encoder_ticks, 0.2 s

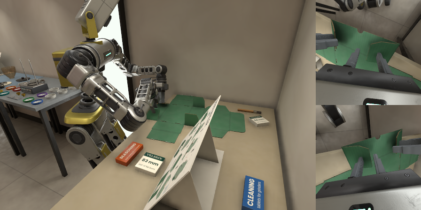R joints 46 13 -81 109 43 -77 105, 311 99 50, 11 40 -91, 25 87 42, 30. L joints 9 49 -21 116 67 -88 20, 347 219 45, -1 -37 -93, 26 90 -36, 50. Torso joints 426. Base. Camera 420 -877 548, -8 90 -43, 100 7 -4
2576,2197,1129,3292,2536,1176,3238,30,2152,2601,1804,3363,2815,1048,2271,50,426,0,0,2048

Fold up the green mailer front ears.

2624,2180,1151,3324,2580,1119,3223,30,2042,2663,1869,3479,2703,1165,2312,46,426,0,0,2048
